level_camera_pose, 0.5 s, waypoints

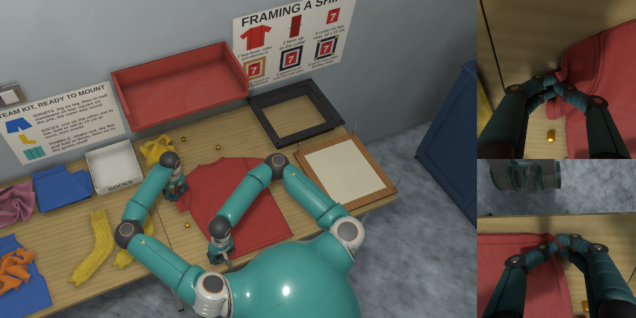R -46 1476 631, 1 100 0, -91 1 -42, 0, tips 0 -5 142, 12 7 144, -12 7 145. L -230 1476 890, 0 100 -1, 91 0 41, 0, tips 0 4 141, 12 -7 144, -12 -6 144. Base. Camera 1491, 1 81 59, 100 -1 0
R488869408501600500409501458000t500500500i500500500m500500500 L443869473500600499591500541000t500500500i500500500m500500500 B500500500

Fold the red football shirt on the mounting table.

R489867408498600498409498458000t500516491i500485494m500485493 L443865473497600498591503541000t500486492i500513494m500513494
